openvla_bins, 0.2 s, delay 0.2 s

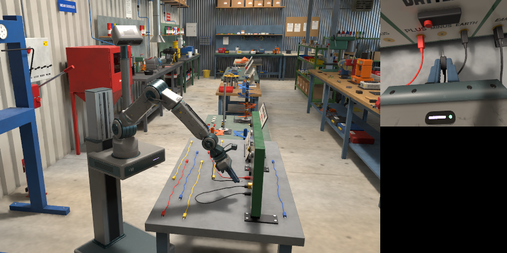R 221 256 1588, 56 82 11, -19 26 -95, 12. Base. Camera 773, 0 -96 -28

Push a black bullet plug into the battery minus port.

129 128 128 128 128 128 0 128 128 128
